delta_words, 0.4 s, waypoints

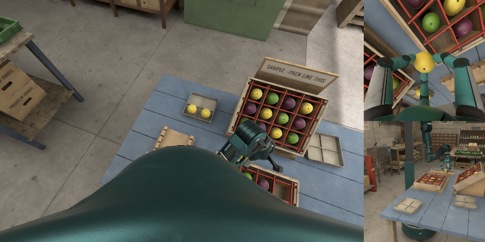R 261 660 191, -1 100 1, -100 -1 -4, 42, tips 0 -29 151, 25 15 151, -25 15 152. Base. Camera 799, 0 88 47, 100 0 0

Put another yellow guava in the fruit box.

R right 115 near 91 tipnear 1 cw 17 tipright 1 close 15t500513495i482489492m518490492 B500500500
